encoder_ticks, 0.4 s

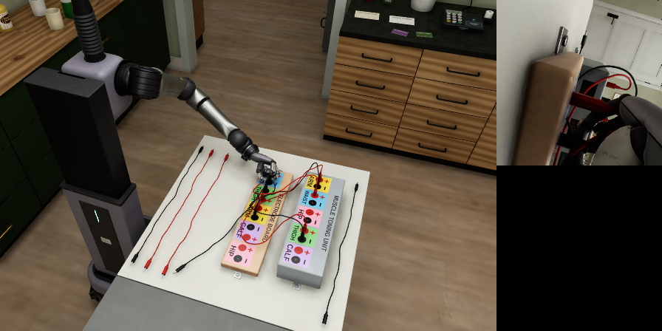R joints 57 -2 -61 100 -21 -2 93, 121 -590 38, -75 -40 -53, 33 -92 23, 0, tips 11 30 90, 17 48 92, 6 37 55, -8 35 49. Torso joints 823. Base. Camera -942 -895 1185, 68 25 -69, 35 -94 1
2698,2022,1349,3186,1805,2022,3108,0,11,30,90,17,48,92,6,37,55,-8,35,49,823,0,0,2048

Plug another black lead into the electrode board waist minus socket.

2806,1985,1313,3315,1770,2074,3055,12,15,22,91,14,57,92,6,36,62,-8,34,55,823,0,0,2048
